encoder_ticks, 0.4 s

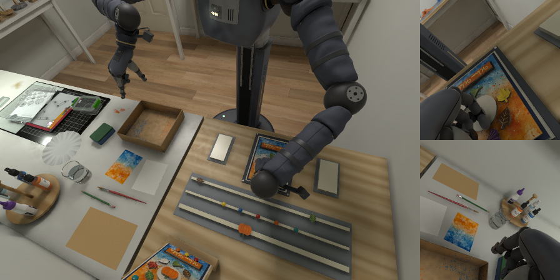R joints 78 53 -80 129 49 -86 75, 481 -167 242, 0 0 -100, 100 0 0, 65, tips 15 -8 124, 15 99 126, 6 44 74, -10 40 66, -21 39 59. L joints 44 50 -61 70 86 -106 -148, 413 385 7, -3 -1 -100, 96 28 -3, 14, tips 17 -26 107, 17 -65 108, 7 -44 66, -10 -42 59, -22 -40 54. Torso joints 717. Base. Camera 726 445 705, -39 -41 -83, -60 79 -11
2933,2649,1142,3521,2606,1075,2905,65,15,-8,124,15,99,126,6,44,74,-10,40,66,-21,39,59,2550,2613,1355,2839,3031,842,365,14,17,-26,107,17,-65,108,7,-44,66,-10,-42,59,-22,-40,54,717,0,0,2048

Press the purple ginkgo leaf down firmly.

2934,2649,1142,3521,2606,1075,2905,65,15,-8,124,15,103,124,6,44,74,-10,40,65,-21,39,59,2548,2633,1367,2894,2988,910,389,15,17,-25,107,17,-67,108,7,-44,74,-10,-40,64,-21,-39,58,717,0,0,2048
